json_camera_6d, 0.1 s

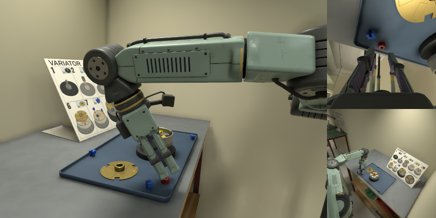R 4 122 467, 45 85 27, -16 -22 96, 31. Base. Camera 273, 5 -97 -22
{"arm": {"position": [0.004, 0.122, 0.467], "rotation": [-0.879, 0.475, -0.041, -0.164, -0.220, 0.962], "gripper": 0.031}, "base": [0.000, 0.000, 0.000]}

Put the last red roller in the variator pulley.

{"arm": {"position": [0.003, 0.125, 0.468], "rotation": [-0.879, 0.475, -0.042, -0.165, -0.220, 0.962], "gripper": 0.031}, "base": [0.000, 0.000, 0.000]}
